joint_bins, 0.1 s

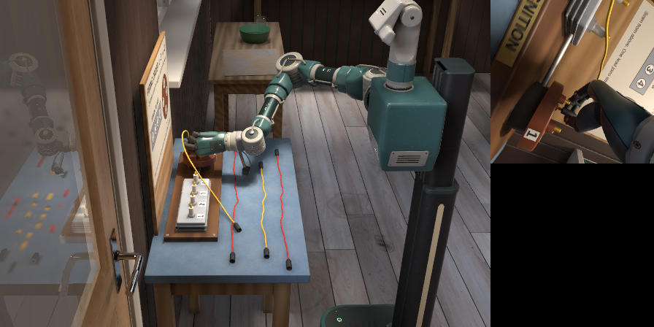R joints 85 47 -114 108 -14 -74 32, 652 -217 106, 67 -72 -16, 74 68 4, 9, tips 15 31 124, 24 55 126, 6 57 125, -10 43 56, -22 42 50. Torso joints 640. Base. Camera 488 1500 1001, -1 -87 -49, -100 1 0

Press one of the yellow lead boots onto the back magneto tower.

128 128 128 128 128 128 128 0 128 128 128 128 128 128 128 128 128 128 128 128 128 128 128 128 128 128 128
